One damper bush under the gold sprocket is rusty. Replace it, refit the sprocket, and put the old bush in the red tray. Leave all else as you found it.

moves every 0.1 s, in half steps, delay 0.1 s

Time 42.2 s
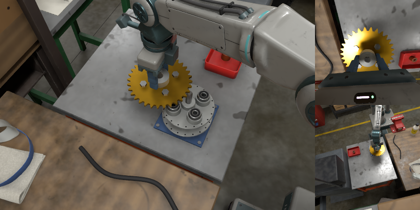C558 R496646357500600501543500590049e554569293

R573500476
R546508483
R523512492498500498500
hold
R502500500
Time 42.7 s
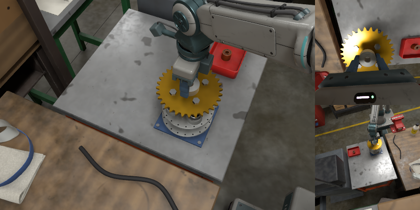C558 R512648352500600500543500590049e565563286

hold
hold
hold
R500504500
R500514500
R500522500
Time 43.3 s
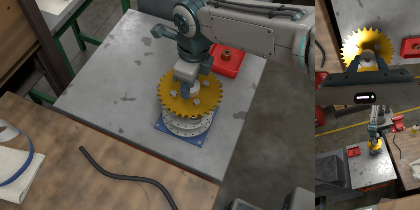C558 R512649352500600500543500590049e565563287

R500524500
R500526500
R500528500
R500524500
R500518500
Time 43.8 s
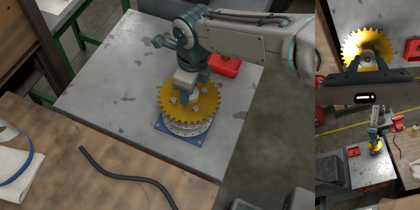C558 R512657352500600500543500590049e563564288

R500508500
hold
hold
R500504500500500502522
hold
hold
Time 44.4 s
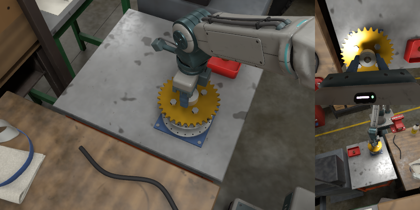C558 R512659352500600500543500590058e563564289

hold
R500498500
R500480500
R502456500
R507426497
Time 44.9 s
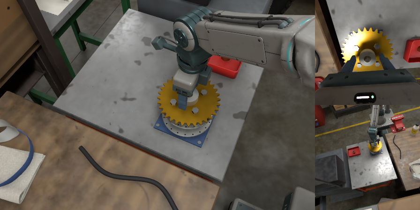C558 R512657352500600500543500590071e563564289

R515404493
R528404486
R539418482
R535444483
R524466489
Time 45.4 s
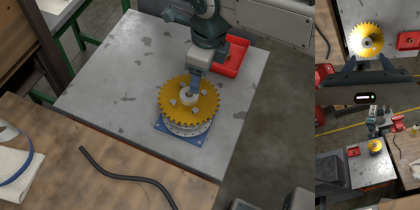C558 R519634349499600501543500590071e572559281

R511486496
R504496499
hold
hold
hold
